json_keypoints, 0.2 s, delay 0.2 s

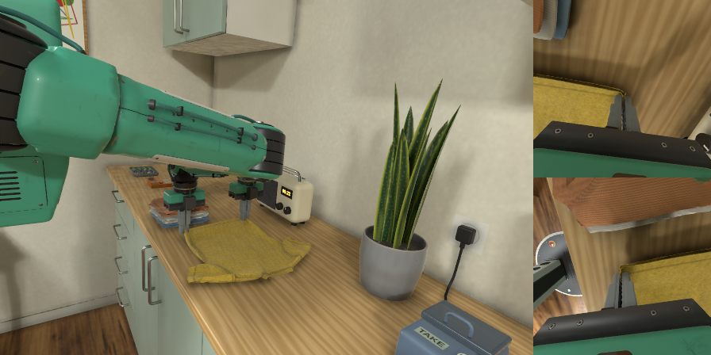R 438 211 31, 0 0 -100, 100 8 0, 2. L 660 234 31, 0 0 -100, 100 9 0, 3. Camera 135 -647 436, 55 80 -25, 83 -55 8
{"right": {"points": [438.7, 210.9, 151.0, 426.9, 210.0, 31.0, 449.3, 211.8, 30.9]}, "left": {"points": [660.0, 233.3, 150.8, 671.3, 234.5, 30.8, 648.2, 232.5, 30.8]}}

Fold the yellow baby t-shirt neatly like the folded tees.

{"right": {"points": [438.7, 211.3, 148.9, 428.1, 210.6, 29.0, 448.1, 212.3, 28.9]}, "left": {"points": [659.9, 234.2, 149.5, 669.8, 235.3, 29.5, 649.8, 233.5, 29.5]}}
